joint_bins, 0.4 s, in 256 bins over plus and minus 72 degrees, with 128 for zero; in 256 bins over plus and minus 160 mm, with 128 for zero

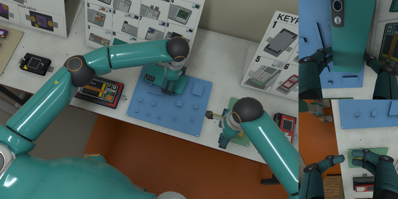R joints 138 108 -106 128 106 -85 45, 378 -347 941, 0 0 -100, 100 -1 0, 15, tips 0 -17 130, 12 15 131, -12 15 131. L joints 118 11 -72 52 -92 92 59, 536 -134 873, 0 0 -100, 99 -12 0, 73, tips 0 46 146, 12 -45 147, -12 -45 147. Torso joints 393. Base. Camera 134 -175 1794, 31 10 -94, 29 -96 -1

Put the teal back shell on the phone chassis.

128 128 128 128 128 128 128 31 128 128 128 128 128 128 128 128 128 129 128 128 128 128 129 128 116 128 127 127 128 129 128 128 129 128 128 128 128 128
